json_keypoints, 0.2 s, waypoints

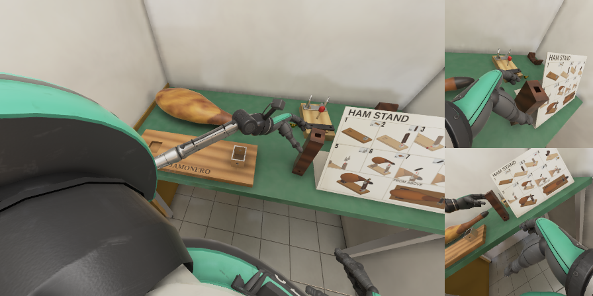R 240 -120 98, 24 86 -45, 96 -26 0, 96, tips 15 -12 123, 21 106 124, 4 106 125, -13 107 122, -28 104 102. L 537 80 173, 17 -82 -55, -98 -21 0, 90, tips 15 6 124, 24 -99 125, 6 -100 125, -10 -40 66, -21 -39 59. Base. Head 37 49. Camera 82 47 599, 48 40 -78, 61 -79 -3
{"right": {"points": [212.1, -223.8, 151.8, 184.5, -105.1, 97.8, 296.4, -135.6, 98.2], "thumb": [14.9, -12.0, 123.1], "index": [21.1, 105.7, 124.2], "middle": [4.0, 106.3, 125.3], "ring": [-12.5, 106.7, 121.6], "little": [-28.1, 104.4, 102.2]}, "left": {"points": [516.4, 178.2, 238.5, 483.5, 68.4, 172.9, 591.1, 91.4, 172.8], "thumb": [15.1, 5.8, 124.3], "index": [24.0, -99.0, 125.5], "middle": [5.8, -99.6, 125.2], "ring": [-9.7, -39.6, 66.5], "little": [-20.9, -38.7, 59.3]}, "base": [0.0, 0.0, 0.000], "head": [0.654, 0.856]}

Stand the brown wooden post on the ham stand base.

{"right": {"points": [212.2, -223.7, 151.4, 184.5, -105.0, 97.5, 296.4, -135.3, 97.8]}, "left": {"points": [519.1, 167.9, 230.8, 486.5, 58.2, 165.2, 593.4, 81.0, 165.1], "thumb": [15.1, 5.5, 124.0], "index": [24.2, -99.6, 125.3], "middle": [5.9, -99.4, 125.2], "ring": [-9.8, -39.7, 66.3], "little": [-20.6, -38.6, 59.3]}}
